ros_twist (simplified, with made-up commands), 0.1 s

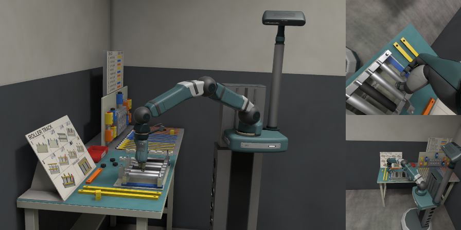R 354 -546 94, -58 5 -81, 80 -13 -58, 11, tips 15 29 124, 15 64 125, 6 45 63. Base. Camera 1882 -541 628, -98 7 -19, 7 100 4

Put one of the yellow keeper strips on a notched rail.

twist: {linear: {x: 0.003, y: -0.001, z: 0.114}, angular: {x: 0.00, y: 0.00, z: 0.00}}
gripper: {position: 0.012}
thumb: {thumb_x: 0.000, thumb_y: 0.000, thumb_z: 0.000}
index: {index_x: 0.000, index_y: 0.000, index_z: 0.000}
middle: {middle_x: 0.000, middle_y: -0.010, middle_z: 0.054}
cmd_vel: {linear: {x: 0.000, y: 0.000}, angular: {z: 0.00}}
